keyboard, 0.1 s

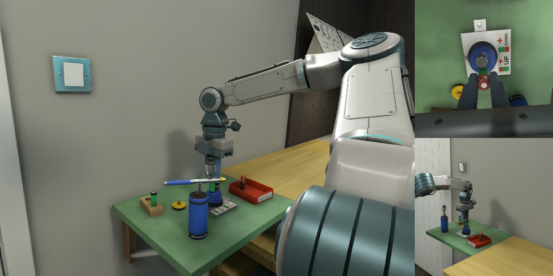R 23 258 655, 0 100 -1, 70 -1 -72, 16. Base. Camera 1174, 1 21 98, 100 -3 0

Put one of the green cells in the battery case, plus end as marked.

> d1 f4 x4
